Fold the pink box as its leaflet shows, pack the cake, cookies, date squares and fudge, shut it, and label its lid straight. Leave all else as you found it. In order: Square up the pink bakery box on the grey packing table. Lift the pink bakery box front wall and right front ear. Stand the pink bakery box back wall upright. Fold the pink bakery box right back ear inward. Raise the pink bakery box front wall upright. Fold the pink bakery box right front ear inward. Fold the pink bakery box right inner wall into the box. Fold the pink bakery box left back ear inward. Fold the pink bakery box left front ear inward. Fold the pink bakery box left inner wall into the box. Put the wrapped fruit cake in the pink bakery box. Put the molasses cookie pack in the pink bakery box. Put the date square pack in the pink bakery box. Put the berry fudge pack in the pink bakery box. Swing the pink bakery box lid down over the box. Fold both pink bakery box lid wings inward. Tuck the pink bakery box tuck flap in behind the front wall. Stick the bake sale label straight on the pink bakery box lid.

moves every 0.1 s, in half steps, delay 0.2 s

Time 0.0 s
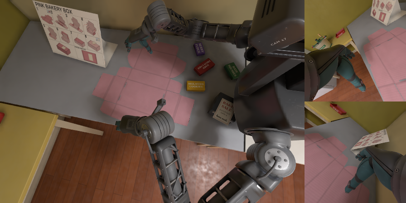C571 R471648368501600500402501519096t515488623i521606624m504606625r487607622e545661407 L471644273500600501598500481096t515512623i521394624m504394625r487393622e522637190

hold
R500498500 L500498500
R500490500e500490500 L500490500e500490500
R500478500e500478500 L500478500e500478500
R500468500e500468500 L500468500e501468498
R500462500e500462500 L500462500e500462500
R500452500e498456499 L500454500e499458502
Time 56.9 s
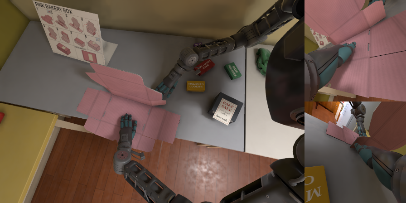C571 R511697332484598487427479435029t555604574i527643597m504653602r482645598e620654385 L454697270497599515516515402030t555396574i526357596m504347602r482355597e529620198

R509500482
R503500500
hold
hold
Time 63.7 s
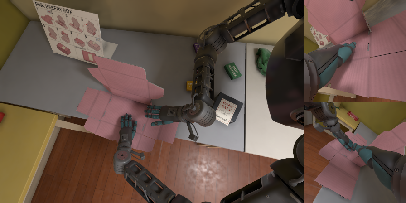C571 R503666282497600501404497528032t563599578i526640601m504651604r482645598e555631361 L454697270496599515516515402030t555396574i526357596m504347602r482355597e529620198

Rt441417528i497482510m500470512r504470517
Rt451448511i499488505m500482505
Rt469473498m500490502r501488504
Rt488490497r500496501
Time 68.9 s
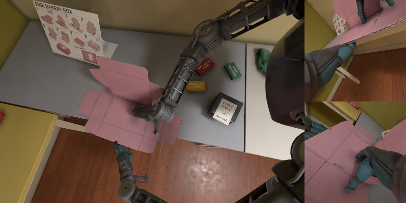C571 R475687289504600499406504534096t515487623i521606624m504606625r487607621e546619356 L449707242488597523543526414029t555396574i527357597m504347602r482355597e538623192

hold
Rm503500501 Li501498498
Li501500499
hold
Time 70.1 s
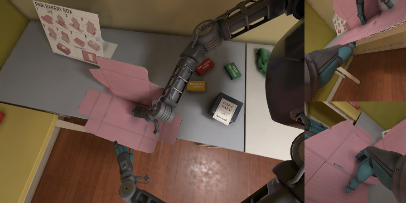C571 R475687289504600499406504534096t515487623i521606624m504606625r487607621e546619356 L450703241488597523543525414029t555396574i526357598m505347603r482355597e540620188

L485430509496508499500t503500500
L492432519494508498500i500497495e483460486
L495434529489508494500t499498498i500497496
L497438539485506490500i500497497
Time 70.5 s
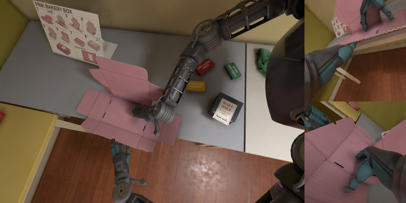C571 R475686288503600499406503534096t515487623i521606624m505608625r487607621e546618356 L449690242491598518538520410031t557398577i527358599m504347602r482355597e537612185

Rm501498502 L503446554480506489500t498497497i501498496
Rm501497502 L507456562476508489500t500498497i502496495
L509468566473508489500t500499499i504494492
Rm502494501 L508480567472508488500t501501500i504495494
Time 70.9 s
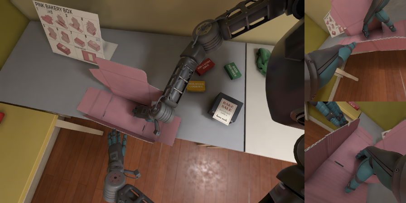C571 R475687289504600499406504534096t515487623i521606624m504610625r487607621e546619356 L449679250497600505536505407026t555396574i523363603m504347602r482355597e533606185

Rm502493501 L509492563469510488500t501501501i505495494
Rm502492501 L507500546476508491500t501501501i504495494
Rm502491502 L502502507500502500500t500500501i504494493
L499508466521496506500i503495494
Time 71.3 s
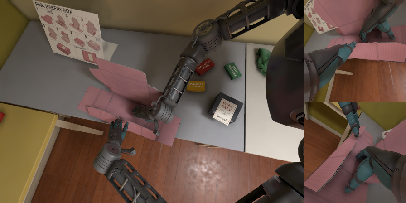C571 R475687289504600499406504534096t515487623i521606624m503611625r487607621e546619356 L450675262505598483530482406028t556396574i526360600m504347602r482355597e524606193

Rm502490502 L497516442529494508500i501498498m500500501
Rm503489502 L498524438533494510500i501498498m500499500
L500538436531494512500i501499499
Rm502489502 L496538441525494510500e529508480
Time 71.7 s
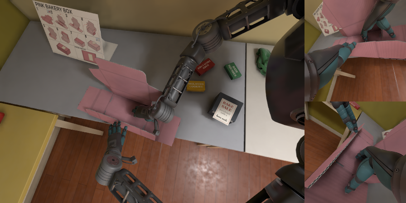C571 R475687289504600499406505534096t515487623i521606624m503610624r487607621e546619356 L449676255501600498533498406031t556396575i527354593m504347602r482355597e528606189

L488508460510500503500m500499498
L479468481492508497500i503502503
Rm501491502 L472432506481514495500i502504505
Rm500491503 L471418523475516493500i499503505m500499498
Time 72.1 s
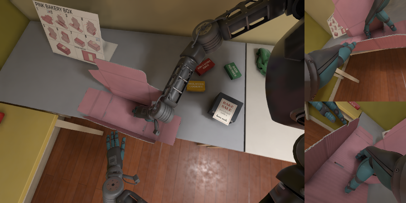C571 R475687289504600499406505534096t515487623i521606624m505607625r487607621e546619356 L446679245496599511535512407032t556396575i527353592m504347602r482355597e533607184

L475418541475518493500m500499498
Rm500491503 L483432548479516494500m500498497
L492462529488510496500i499500500
Li500499498m500497496
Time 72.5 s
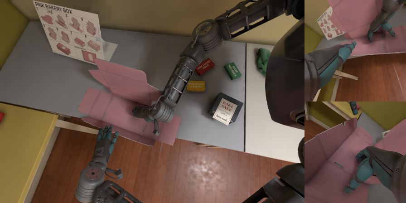C571 R475687289504600499406504533096t515487623i521606624m505606626r487607621e546619356 L440661252501600493522493403029t556396575i527356597m504349605r482355597e522602192

L503500500
hold
Rm500492501 Li500499498
Li500499498
L503504500i500498497
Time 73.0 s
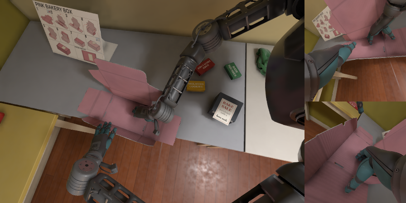C571 R475687289504600499406504533096t515487623i521606624m504606626r487607621e546619356 L440659253502600491520491403028t556396575i527358599m504349605r482355597e521601193

L504504501i500498497
hold
hold
hold
Rm500493501
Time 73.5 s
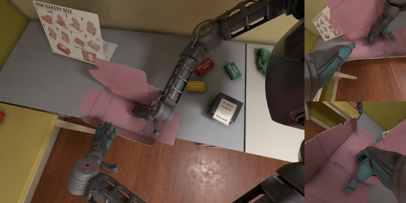C571 R475687289504600498406505533096t515487623i521606624m504606625r487607621e546619356 L440659253502600491521491403027t556396575i526359600m504349605r482355597e521602193

hold
R507510501
hold
hold
hold
Rm500492502
hold
hold
hold
hold
hold
Rm499493502
hold
hold
hold
hold
Rm500492502
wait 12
Rm501493502
hold
hold
hold
hold
hold
hold
Rm500493501
hold
hold
hold
hold
hold
Li500499499m500499499
Lt504502501i500501501r500500501
Lt520521512i498511510m500508506r501503503
Lt520550531i496522517m500518513r502511511
Rm499493502 Lt497578545i495530521m500532518r504519516
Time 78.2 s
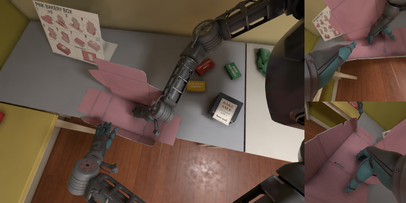C571 R475687289504600498406505533096t515487623i521606624m504606625r487607621e546619356 L440659253502600491520491403030t561400577i526361603m504350607r482355598e521602193

Lt453592539i497522514m500533513r504526517
Lt442572521m500526506r503526514
Lt459540504i499507503r502520509
Lt484518497
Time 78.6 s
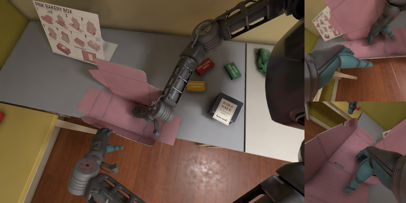C571 R475687288504600498406505533096t515487623i521606624m504606625r487607621e546619356 L440659253502600491520491403091t537495626i522390623m504388625r487383617e521602193

Lt491507498
hold
hold
hold
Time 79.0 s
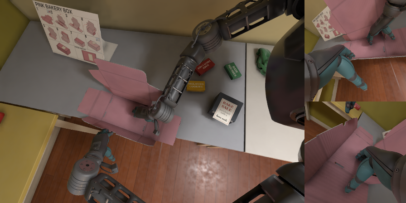C571 R475687288504600498406505533096t515487623i521606624m504607625r487607621e546619356 L440659253502600491520491403096t518512623i521396625m504393626r488393622e521602193

hold
Rm500493501 L498502516496504499500t500491502i500507501m500508500r500507500
L492504532490506497500t500486502i500512501m500512500r500512500
L491506541487506497500t500486501m500511500r500511500
Rm500493502 L491506537487508500500m500511500r500511500
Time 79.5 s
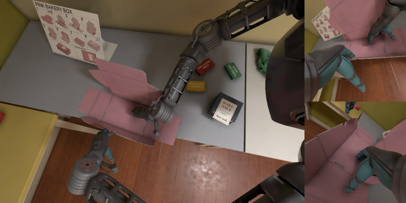C571 R475687288504600498406505533096t515487623i521606624m504607625r487607621e546619356 L440659255502599489519489402095t515509624i521401626m504397626r488397622e519602197

L491504537488508499500i500506499m500512500r500511500
L490504538488508499500i500508500r500510500
Rm501493502 L492508539488508499500t500498498i500503500m500505500r500504500
L494512536488506499500i500503500m500502500r500502500e474494543
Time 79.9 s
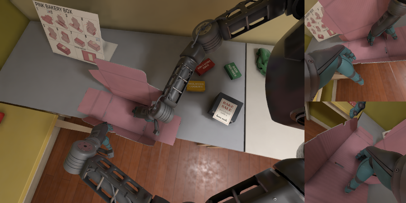C571 R475687288504600498406505533096t515487623i521606624m504607625r487607621e546619356 L438660262502598481514481403071t515496626i521409626m504410626r488410622e514603203

L495520532491506498500t500496500i500502500
L496530525493504499500t500496500
L500538516496502499500t500496500i501500500m500502500
L502542507t500490500i500503500m500504500
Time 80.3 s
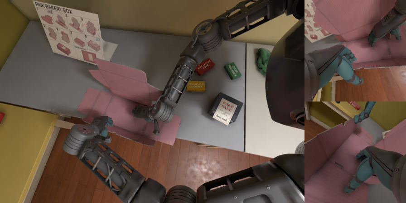C571 R475687289504600499406505533096t515487623i521606624m504606625r487607621e546619356 L435663270502596472508472404063t515493624i520416626m504416626r488415622e509603214

L503542502t500498500i500501500m500501500
L505542504t500501500m500499500
L505542509
Rm500493501 L507542513t500502500
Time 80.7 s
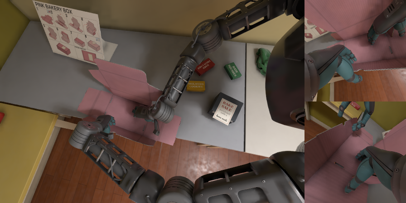C571 R475687289504600499406505533096t515487623i521606624m504606625r487607621e546619356 L435672272502596471507471405054t515487625i521417626m504418626r488415622e509606218

L510534523
L514526531
L514520534
L512522530
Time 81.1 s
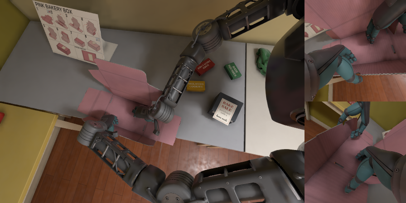C571 R475687289504600499406505533096t515487623i521606624m504606625r487607621e546619356 L437680276503596471508471405058t515490625i521417626m504417626r488415622e509609221

Rm500494502 L511532519
L508532506t502496500
L506524499i500498500
Lt501496500i500495500m499498500
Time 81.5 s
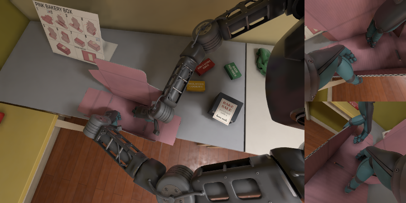C571 R475687289504600498406505533096t515487623i521606624m504606625r487607621e546619356 L438684281502596471508471405060t514492624i521418626m504417626r488415622e509611224

Li500494500
Li500492500m499496500
hold
Li500491501m499496501
L507520495t499497500i500490500m499496501
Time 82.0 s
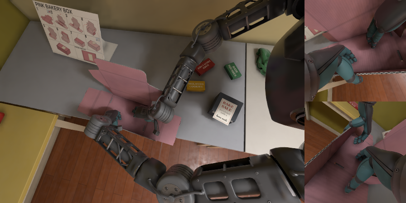C571 R474687288504600498406505533096t515487623i521606624m503606625r487607621e546619356 L438684282502596473508473404056t516490624i521421625m504418625r488415622e509612224

Li500489500m500495501
Rm501495501 Li500488500
Li499488501
Lt499498501i499487501m499495502
hold
Li499486500
Rm502495502 Li499486499
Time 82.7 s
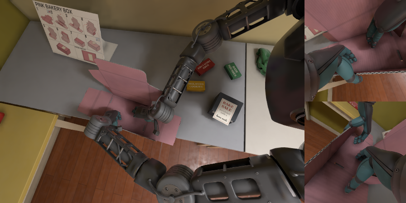C571 R474687288504600498406505533096t515487623i521606624m504606625r487607621e546619356 L438684282502596473508473404056t515489624i521420625m504417625r488415622e509612224

Li499485499
Lt499499500m500495501
Li499484499
hold
Lt499499499i499483499
hold
Rm501496501
Li498482499
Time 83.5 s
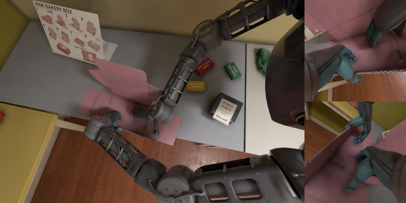C571 R474687288504600499406505534096t515487623i521606624m504606625r487607621e546619356 L438684281502596473507473404058t515490624i521419625m504416625r488415622e509612224

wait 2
Li498481498
hold
Lt500500501
Li498481499
hold
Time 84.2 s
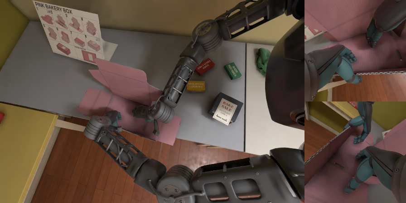C571 R474687288504600498406505534096t515487623i521606624m504606625r487607621e546619356 L438684281502596473507473404058t514490624i521417625m504416625r488415622e509612224

Lm499497501
L507526498493500499500t500497500i500498500m500501500r500505500
Lt501491499i500506499m500504499
Lt501483498i500511499m500506499
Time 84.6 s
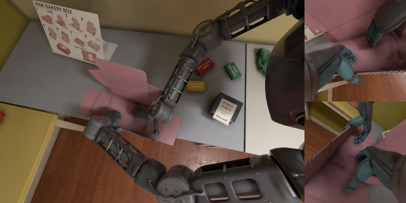C571 R474687288504600498406505534096t515487623i521606624m504606625r487607621e546619356 L438684282502597474507474404063t515491625i521413626m504414626r488415622e509612224

Rm501497501 L508524493t500482498i500511500m500505499
Lt499489499i500508500
Li500508500m500505499r500506500
Lt499499500i500503500m500503500
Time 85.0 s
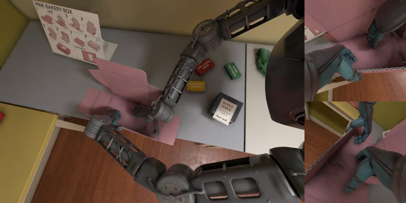C571 R475687289504600498406505533096t515487623i521606624m505606625r487607621e546619356 L438684283502597474507474404046t517480624i521419625m504419625r488420622e509612224

Rm501497502 Lt500502500i500501500m500501500
Lt500503501i500499501m500499501
Lt500504501i500498501m500498501
hold
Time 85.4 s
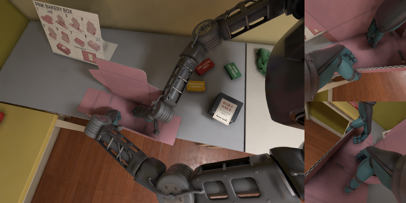C571 R475687289505600498406505533096t515487623i521606624m504606625r487607621e546619356 L438685283502596473508473404041t516480624i520424624m504423624r488426622e509612224

Rm500497501 Lt499502500i500497501
hold
R507504501 Lt500502500
R511466499498500499500 Lt500501500
R517424495500498503500
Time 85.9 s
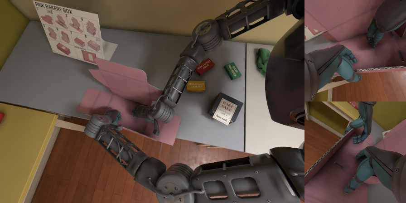C571 R475687289504600498406505533096t515487623i521606624m504606626r487607621e546619356 L438685283502596473507473404046t515485624i520424625m504423625r488426622e509612224

R521402493502494504500m500501499e481468531 Li501497501
R529410490502486504500m500503499e482468532 Lm500498500
R536438487503476502500
R542468485501468498500
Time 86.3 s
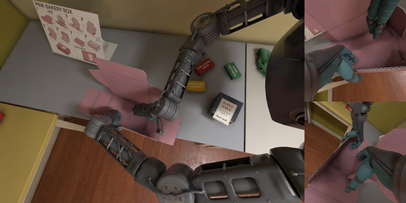C571 R479668287501600499404501528096t515487623i521606624m504605626r487607621e542613363 L438685282502596473507473404048t515486624i521424625m504422625r488426622e509612225

R546486483500464497500
R544494484500464497500
R539500483500464497500
R535502482501464496500
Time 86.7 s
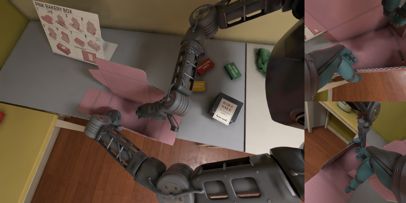C571 R486663284501600500400501506096t515487623i521606624m504606626r487607621e542612368 L438685282502596473508473404048t515486624i521424625m504422625r488426622e509612225

R531500481501464496500e496490515
R525500479501464493500e494486511
R517500478501464493500
R514500476501464493500
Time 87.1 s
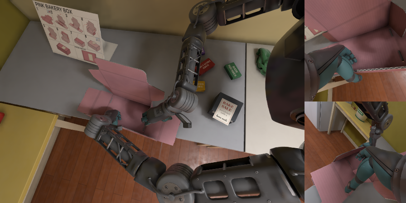C571 R494663279504600502403505475096t515487623i521606624m504606626r487607621e542611373 L438685282502596473508473404048t515486624i521424625m504422625r488426622e509612225

R508500473500466490500
R504500472500466490500
R501498470500464490500
R496500469503464490500
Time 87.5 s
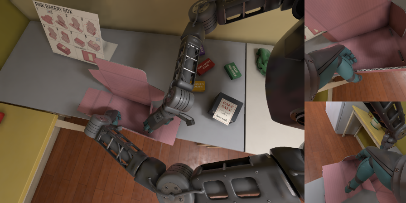C571 R495663275509599504412510454096t515487623i521606624m504606626r487607621e541609372 L438685282502596473508473404048t515486624i521424625m504422625r488426622e509612225

R494502469503466490500
R495506471503466490500
R495524473502470491500
R499546476501474493500
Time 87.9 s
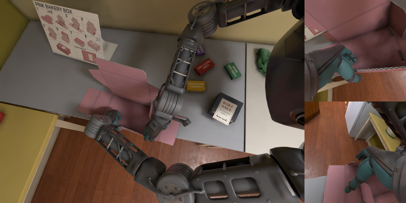C571 R494662268515598509429517432096t515487623i521606624m504606626r487607621e540607365 L438685282502596473508473404048t515486624i521424625m504422625r488426622e509612225

R501570486501484496500
R505578497500496500500
R527556511504508511500
R546526519507514521500e513530538
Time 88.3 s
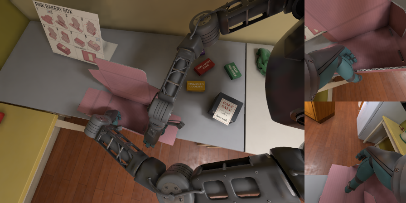C571 R494676264518598512441521422096t515487623i521606624m504606626r487607621e542612356 L438685282502596473508473404048t515486624i521424625m504422625r488426622e509612225

R542512521506520525500e525546540
R531512519502524527500e529550531
R519512521499526527500e534552524
R510510523497528523500e534548519
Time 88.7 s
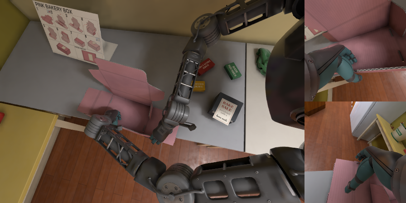C571 R501680269503599514427512432096t515487623i521606624m504606626r487608621e546620364 L438685282502596473508473404048t515486624i521424625m504422625r488426622e509612225

R500508523492530519500r500498501
R491506521489530517500
R484504520487530513500r499498501
R478502518486532512500
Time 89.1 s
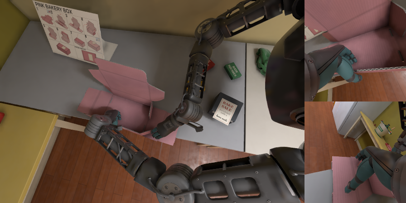C571 R501682273491599511415498447096t515487623i521606624m504606626r489607621e552627367 L438685282502596473508473404048t515486624i521424625m504422625r488426622e509612225

R473500515483532512500
R469500514480530512500r497500500
R458498521483526512500e502502507
R446498526486522512500r497502499e491490508
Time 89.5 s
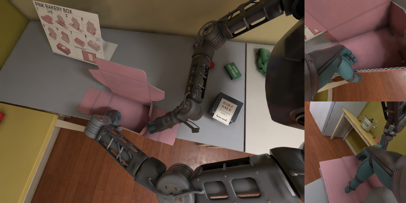C571 R495682276484599502406485469096t515487623i521606624m504606626r489604622e556632369 L438685282502596473508473404049t515486624i521424625m504421625r488426622e509612224

R435498525490518510500r498503499e492490501
R436500513492514507500e493492487
R439500487493508505500m499501499r501501500e489488463
R451502472496504502500i500501500e487486452
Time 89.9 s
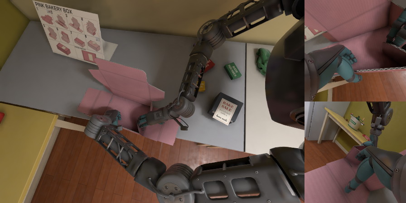C571 R482681281476597496404476486096t515487623i521605624m505606626r486606622e555632370 L438685282502596473508473404049t515486624i521424625m504422625r488426622e509612224

R497500490e497498490
R545500520501496498500i500502500
R572504519507490495500
R577504492511486493500
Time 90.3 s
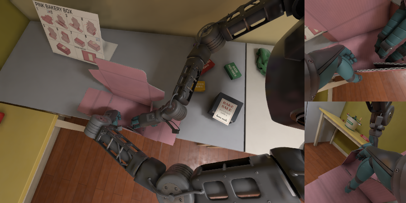C571 R476681279474597494404474489096t515487623i521605624m504607625r487607622e553630364 L438685282502596473508473404049t515486624i521423625m504421625r488426622e509612225

R570504476512482491500
R557504476513480490500
R545504482516478490500
R538502487514480488500
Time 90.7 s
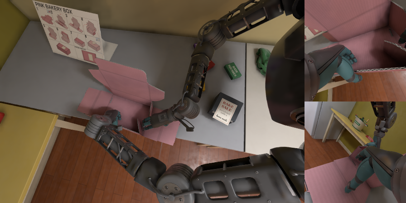C571 R491682278480598499405480477096t515487623i521605624m504607625r487607622e556632370 L438685282502596473508473404049t515486624i521424625m504421625r488426622e509612224

R538494504503498490500
R542486518491520493500
R546488529487532497500
R547492534489534501500
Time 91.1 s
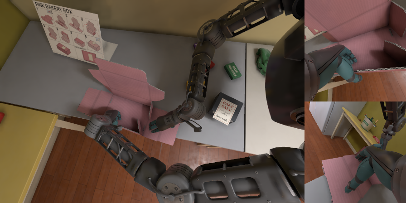C571 R501680278487599502405488473096t515487623i521605624m504607625r487607622e557633371 L438685282502596473508473404049t515486624i521424625m504421625r488426622e509612224

R546496542493532505500
R544498548498532509500
R544502548500534510500
R541502545500532510500e527518514
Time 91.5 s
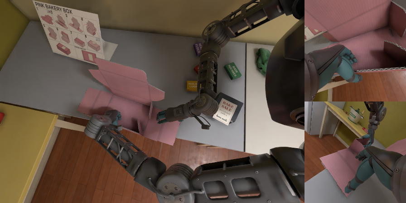C571 R509679285485599499401485495096t515487623i521605624m504607625r487607622e563638375 L438685282502596473508473404049t515486624i521424625m504421625r488426622e509612224

R526502528501520506500
R510502510
hold
hold
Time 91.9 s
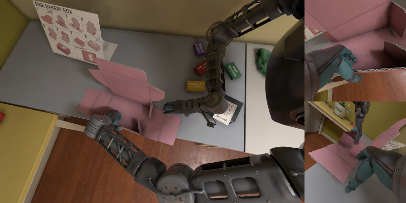C571 R515679293479598503403479513096t515487623i521605624m504607625r487607622e569642378 L438685282502596473508473404049t515486624i521424625m504421625r488426622e509612224

hold
R504500498
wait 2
R502502497
hold
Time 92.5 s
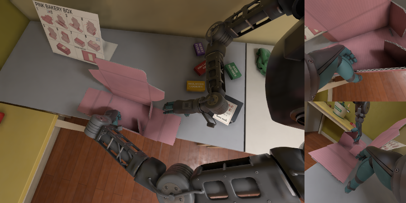C571 R515679293479598503403479513096t515487623i521605624m504607625r487607622e569642378 L438685282502596473508473404049t515486624i521424625m504421625r488426622e509612224

hold
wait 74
L507520491498500499500
L507520488502500497500
L507520488504500495500
